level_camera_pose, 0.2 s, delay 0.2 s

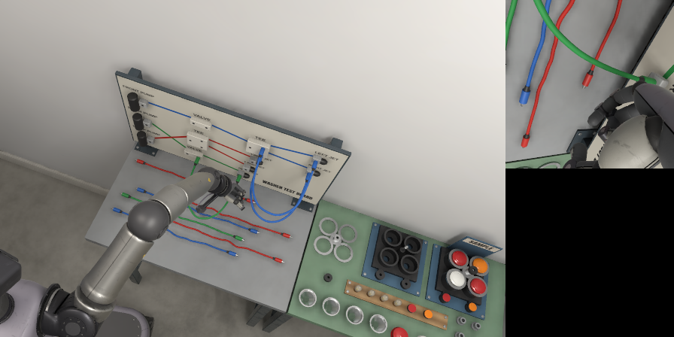R 117 1302 501, 74 50 -44, -4 69 72, 14, tips 14 21 91, 14 58 92, 5 36 63, -8 34 55. Base. Camera 1443, 10 89 44, 99 -11 0
R529825375574550456496569572014t500500500i500500500m500500500r500500500 B500500500

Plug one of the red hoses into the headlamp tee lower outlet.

R529839368543573446530544584014t500499500
